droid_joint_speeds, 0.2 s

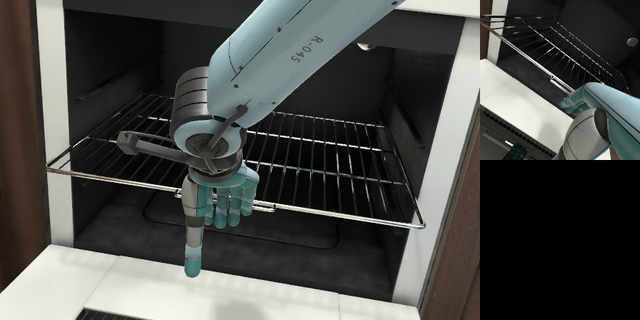R joints 84 22 75 38 123 -33 -83, 247 -760 488, 0 0 -100, -70 -71 0, 114, tips 18 -13 147, 25 124 148, 5 121 150, -15 125 145, -33 123 122. Camera 599 -251 879, -57 -72 -39, -80 59 9

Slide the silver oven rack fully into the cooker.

[0.18, 0.34, -0.32, -0.15, 0.15, 0.04, -0.33, 0.00, 0.000, 0.000, 0.000, 0.000, 0.000, 0.000, 0.000, 0.000, 0.000, 0.000, 0.000, 0.000, 0.000, 0.000, 0.000]
